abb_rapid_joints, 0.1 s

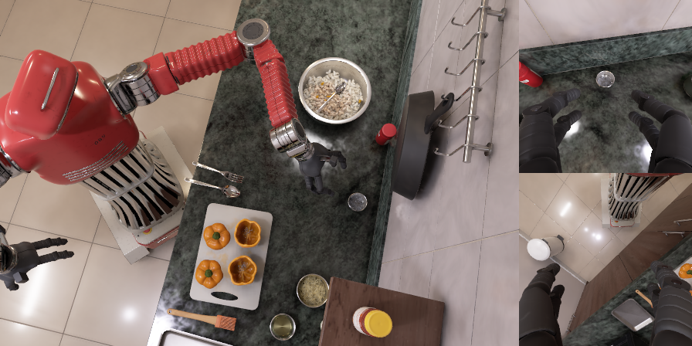R joints 138 46 -90 107 129 -109 -21, 380 -200 290, 0 0 -100, 0 100 0, 126, tips 18 -74 147, 18 74 147, -18 74 147, -18 -74 147. L joints 128 80 -109 103 -114 78 -35, 565 572 150, 55 34 -76, 53 -85 0, 73, tips 18 45 147, 18 -45 147, -18 -45 147, -18 45 146. Torso joints 366. Camera 727 224 1412, -22 14 -97, 53 85 0
T_ROB_R: MoveAbsJ [138.0,45.6,-89.6,107.3,128.8,-108.8,-21.5], vmax, fine, tool0;
T_ROB_R: g_MoveTo 126.1;
T_ROB_R: Set_thumb [18.4,-73.8,146.7];
T_ROB_R: Set_index [18.4,73.7,146.7];
T_ROB_R: Set_middle [-18.4,73.7,146.7];
T_ROB_R: Set_ring [-18.4,-73.7,146.7];
T_ROB_L: MoveAbsJ [128.0,79.7,-108.8,102.6,-114.5,77.7,-34.8], vmax, fine, tool0;
T_ROB_L: g_MoveTo 73.2;
T_ROB_L: Set_thumb [18.3,44.6,146.7];
T_ROB_L: Set_index [18.4,-44.6,146.8];
T_ROB_L: Set_middle [-18.4,-45.0,146.9];
T_ROB_L: Set_ring [-18.4,44.7,146.2];
Set_torso [365.7];

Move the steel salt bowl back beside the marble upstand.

Stop;
